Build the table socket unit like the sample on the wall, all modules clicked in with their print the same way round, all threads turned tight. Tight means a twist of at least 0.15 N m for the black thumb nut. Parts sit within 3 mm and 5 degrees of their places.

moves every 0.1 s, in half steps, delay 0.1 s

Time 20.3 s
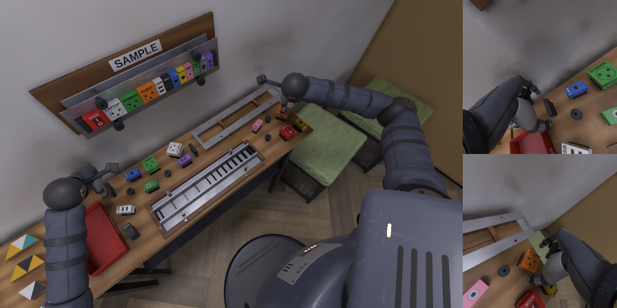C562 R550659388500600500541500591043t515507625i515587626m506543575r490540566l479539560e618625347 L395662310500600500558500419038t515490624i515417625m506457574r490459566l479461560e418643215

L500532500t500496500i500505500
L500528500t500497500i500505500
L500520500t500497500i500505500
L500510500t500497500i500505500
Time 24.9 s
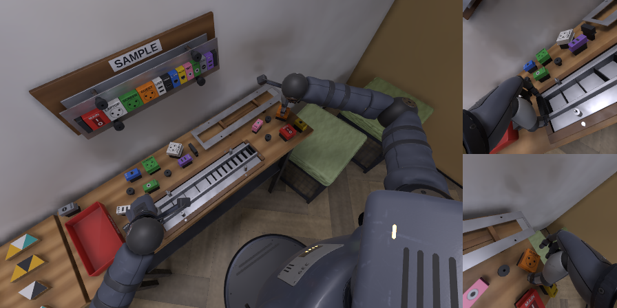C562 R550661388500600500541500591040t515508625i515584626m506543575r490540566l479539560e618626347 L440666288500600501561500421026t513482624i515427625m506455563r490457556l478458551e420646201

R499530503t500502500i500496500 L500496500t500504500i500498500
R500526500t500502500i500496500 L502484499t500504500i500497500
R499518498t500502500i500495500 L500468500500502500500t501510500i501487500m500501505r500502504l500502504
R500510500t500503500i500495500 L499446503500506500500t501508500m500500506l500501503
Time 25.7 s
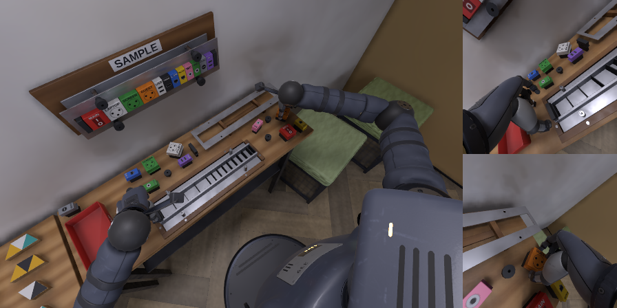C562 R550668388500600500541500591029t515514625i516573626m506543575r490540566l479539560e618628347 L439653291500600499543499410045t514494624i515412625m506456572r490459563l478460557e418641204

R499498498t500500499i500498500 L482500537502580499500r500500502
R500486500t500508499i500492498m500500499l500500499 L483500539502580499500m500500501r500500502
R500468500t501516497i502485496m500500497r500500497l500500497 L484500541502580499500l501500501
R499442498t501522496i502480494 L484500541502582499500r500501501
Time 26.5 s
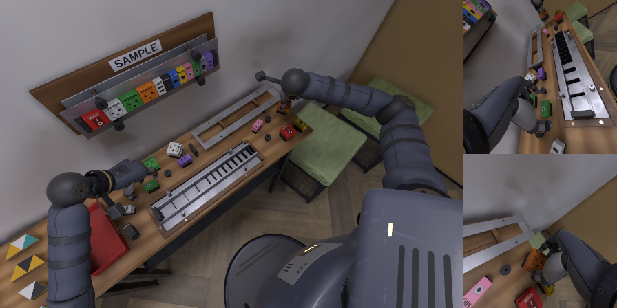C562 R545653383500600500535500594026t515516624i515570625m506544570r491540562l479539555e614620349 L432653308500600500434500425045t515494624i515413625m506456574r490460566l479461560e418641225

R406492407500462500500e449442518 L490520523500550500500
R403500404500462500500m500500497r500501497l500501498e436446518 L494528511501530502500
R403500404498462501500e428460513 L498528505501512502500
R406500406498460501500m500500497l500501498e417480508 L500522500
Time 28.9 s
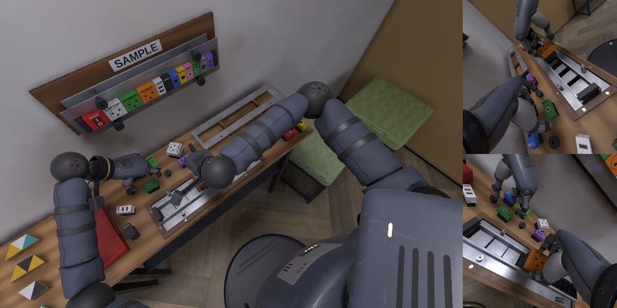C562 R472657314502600501439501579026t515516624i515570625m506545563r490543556l478541551e551607344 L430659312500600500414500449045t515494624i515413625m506456574r490460566l479461560e420642232

R500530500
R502530499
R502530499500502500500
R502532499
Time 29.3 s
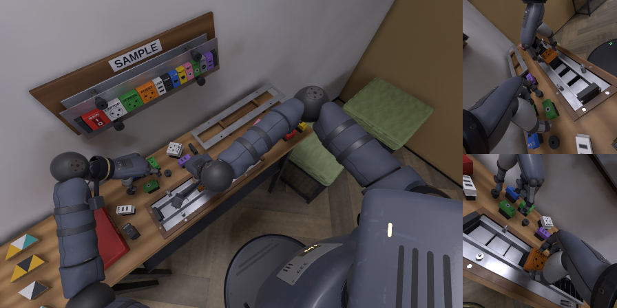C562 R472663314502600501439501579026t515516624i515570625m506545563r490543556l478541551e550611344 L430659312500600500414500449045t515494624i515413625m506456574r490460566l479461560e420642232

R499534498
R502530499
R502530499
R502528499499500498500
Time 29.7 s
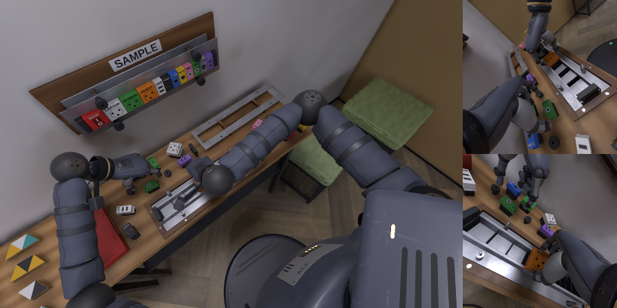C562 R472667314501600501440500580026t514516624i514570625m506545563r490543556l478541551e550613344 L430659312500600500414500449045t515494624i515413625m506456574r490460566l479461560e420642232

hold
hold
R502512499t502516498i502485497e500498500 L497512503t500494500i500505500
R502502499t501505499i501495499e497490499 L495524504i500506500
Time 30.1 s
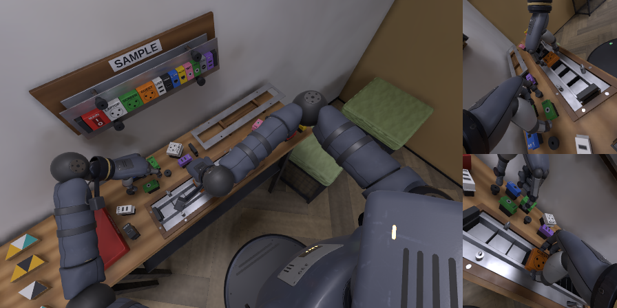C562 R472666314501600501440500580026t514516624i514570625m506545563r490543556l478541551e550612343 L430660312500600500414500449043t515493624i515414625m506456574r490460566l479461560e420642232

R502500499t500499500i500501500 L495532504t500494500i500506500
R502496499t500498500i500502500 L498532501t500496500i500505500
R502484499t500497500i500502500 L500524500t500496500i500505500
R503468501t500496500i500503500 L501520497t500496500i500505500
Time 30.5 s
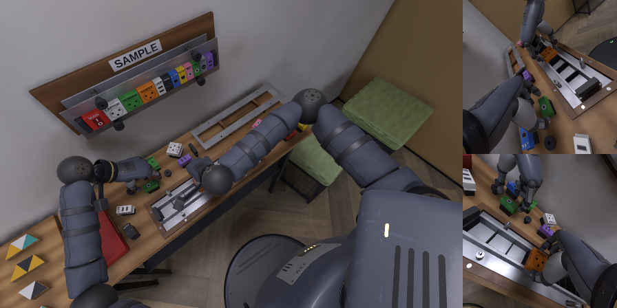C562 R472665314502600501440501580030t514514624i514573625m506545563r490543556l478541551e550611344 L430666312500600500414500449033t515486624i515421625m506456574r490460566l479461560e421645231

R508446505t500490500i500514500m500499505r500498504l500500503 L500510500t500496500i500505500
R523434515t501493500m500500506l500499503 L500504500i500505500
R557452536t501496500i501509500m500500506r500498507l501498506 Lt500496500i500505500
R591478557m500500506r500500504l500499504e601486540 Lt501498500i501502500
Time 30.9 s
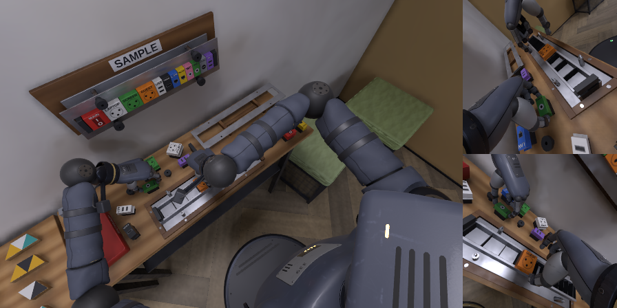C562 R478654317502600501439500580044t514506624i514587625m506544569r490541560l478540555e557606347 L429668312500600500414500449027t514483624i515426625m506456574r490460566l479461560e421645231

R610494569m500499505r500500504e630494542 Lt501490499i501509498m500500498r500499498l500499498
R615498571498498501500l500500502e643498531 L503498501t502483497i502517496m500500497r500500497l501500497
R615500571r500500502 L500484500t502480496i502519495m500500497r500500497l501499497
R615500571 L500466500t501479496i502519496m500500497r500500497l501499497
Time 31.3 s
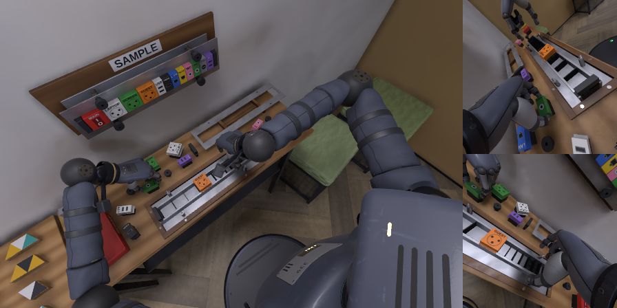C562 R502653332501600500439500579044t515506624i515587625m506543574r490541564l478540558e587606353 L430667312500600500414500449025t515482624i515427625m506456572r490460563l479461557e421645231

R615500571500500500500r500499501l501500501 L502440499m500500497r500500497
R615500571r500499501e656504472 L511426502500494500500m500500497r500500497l500500498
R616500573500498500500 L546436514500470500500i502520495m500500497r500500497l500500498
R616500573 L585458527500444500500
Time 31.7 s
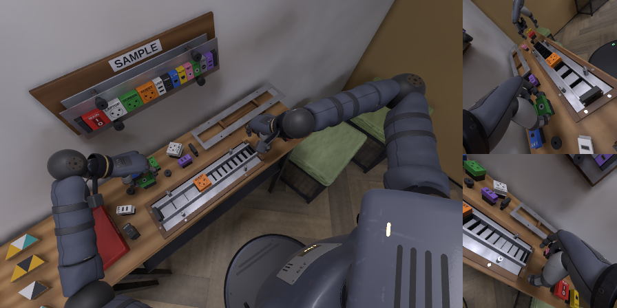C562 R526653347501600500438500579044t515506624i515587625m506543574r490540566l479540559e620607348 L434654314500600500419500441025t515481624i515427625m506456568r490460560l479460554e420641233

R617502571l500499501 L612482536500426500500m500500497r500499497l500499498
R615500571500500500500 L622494539500420500500
R611500571 L625500540500416500500m500500497l500499498
R605502567 L627498541501416497500m500499498r499499499
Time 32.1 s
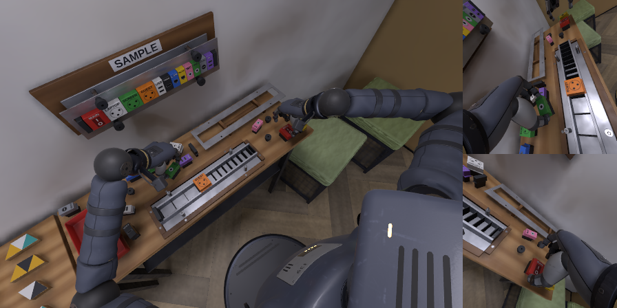C562 R550653362500600500438500578044t515506624i515587625m506543574r490540566l479539560e646610332 L458651321499600499463499407025t515481624i514427625m506456565r490459557l478459552e423644237

R588510556500500500500 L627498541501416497500
R568520542 L624500542502416499500
R540528525 L621498541500418500500m500500499r500498499e582480629
R517530511 L616498539500422500500e580448624
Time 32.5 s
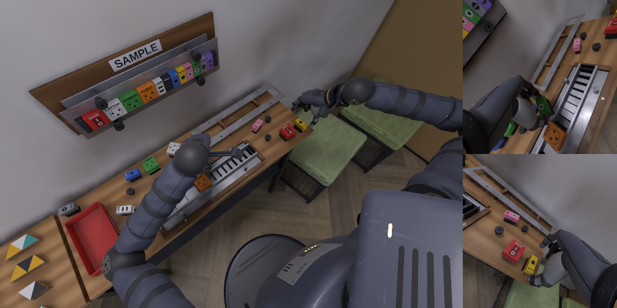C562 R565657371500600500438500578044t515506624i515587625m506543574r490540566l479539560e655611322 L485651330500600500522499402025t515481624i514427625m506455563r490458556l478458551e437644261

R503518503500500500500 L598498533500432500500e575430606
R500506500 L578502526502444499500e565438580
L549510515502464499500e541458546
L524520508500482500500e516474520
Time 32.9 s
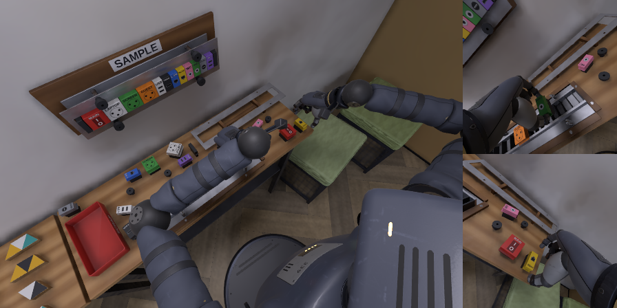C562 R566660372500600500438500578044t515506624i515587625m506543574r490540566l479539560e655611321 L502652335500600500558501419025t515481624i514427625m506455562r490457556l478459551e450631279

L505516502e501488504
L500506500
hold
hold
L499508503e495498498
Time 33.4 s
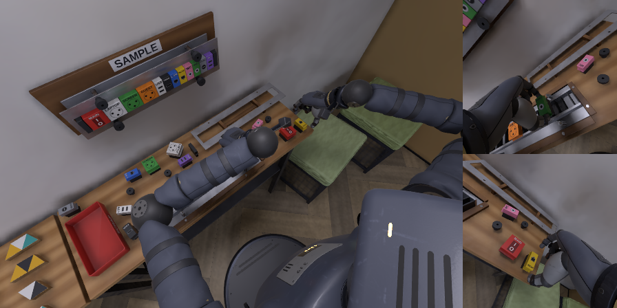C562 R566659372500600500438500578044t515506624i515587625m506543574r490540566l479539560e655611321 L503654336500600500560500420025t515481624i514427625m506455562r490457556l478459551e450630279

L498518505500502500500e492494497
L497524503e488486496
L500528500e488484496
L502530499e488484496
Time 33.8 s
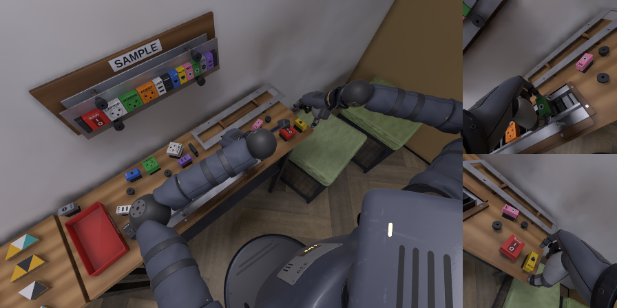C562 R566660372500600500438500578044t515506624i515587625m506543574r490540566l479539560e655611321 L503658336500600500560500420025t515481624i514427625m506455562r490457556l478459551e448628279

L500530500e490482497
L500532500499498498500e490484497
L499534498e495494498
L500538500
